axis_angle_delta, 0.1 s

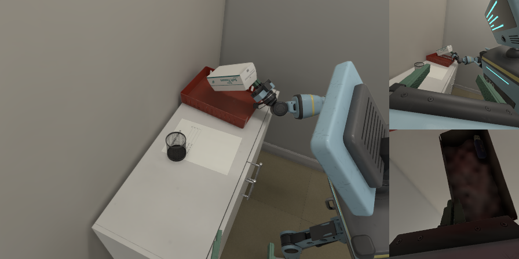R 345 -651 191, 68 -55 48, 63 77 -1, 4. L 462 152 329, -20 -98 -6, -98 20 -5, 110. Camera 581 369 978, 1 -65 -76, -100 -3 1

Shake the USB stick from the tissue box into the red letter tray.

right position: 0.0 0.0 0.1; rotation: -0.23 -0.97 0.06 0.2; gripper: 0.0
left position: -0.1 0.0 0.0
